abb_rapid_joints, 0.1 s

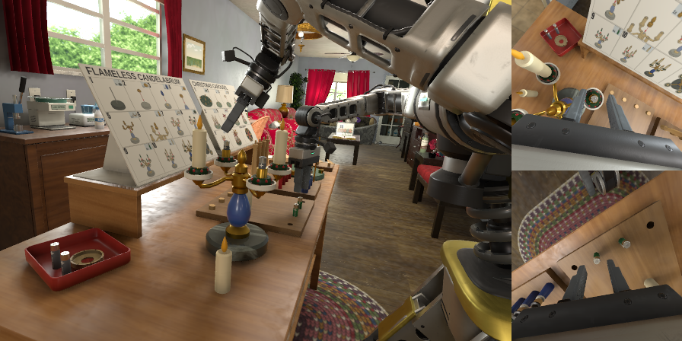R joints 93 72 -105 122 -96 79 -115, 355 -295 87, 0 0 -100, 26 97 0, 38. L joints 119 -11 -109 70 -84 82 97, 505 -82 268, 47 17 -87, 34 -94 0, 38. Torso joints 381. Base. Camera 186 566 340, 34 -91 -24, -93 -36 7
T_ROB_R: MoveAbsJ [92.6,72.1,-105.2,122.0,-96.1,78.8,-114.6], vmax, fine, tool0;
T_ROB_R: g_MoveTo 37.6;
T_ROB_L: MoveAbsJ [119.3,-10.6,-109.0,70.1,-84.4,82.2,97.4], vmax, fine, tool0;
T_ROB_L: g_MoveTo 37.7;
Set_torso [381.2];
Set_base [0.0,0.0,0.0];

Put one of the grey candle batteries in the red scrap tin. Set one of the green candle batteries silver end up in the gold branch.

T_ROB_R: MoveAbsJ [91.9,72.1,-105.6,122.0,-96.8,78.1,-114.5], vmax, fine, tool0;
T_ROB_L: MoveAbsJ [118.8,-10.7,-109.3,70.4,-84.7,81.8,97.8], vmax, fine, tool0;
Set_base [0.1,0.0,0.0];
